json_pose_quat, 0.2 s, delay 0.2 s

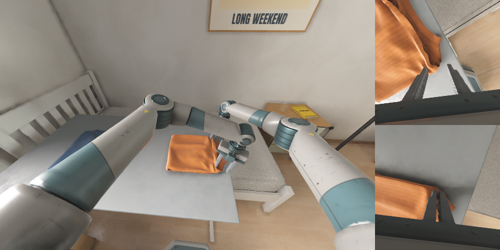R 767 -110 28, -2 24 -97, 6 -97 -24, 6. L 518 -143 63, 4 14 -99, -36 -92 -15, 52. Base. Camera 141 6 665, 76 7 -65, 9 -100 0
{"right": {"position": [0.767, -0.110, 0.028], "rotation": [0.121, -0.992, -0.032, 0.007], "gripper": 0.006}, "left": {"position": [0.518, -0.143, 0.063], "rotation": [0.073, -0.980, 0.186, -0.006], "gripper": 0.052}, "base": [0.000, 0.000, 0.000]}

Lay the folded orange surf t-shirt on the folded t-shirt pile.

{"right": {"gripper": 0.007}, "left": {"position": [0.521, -0.141, 0.064], "rotation": [0.059, -0.988, 0.145, -0.007], "gripper": 0.055}}
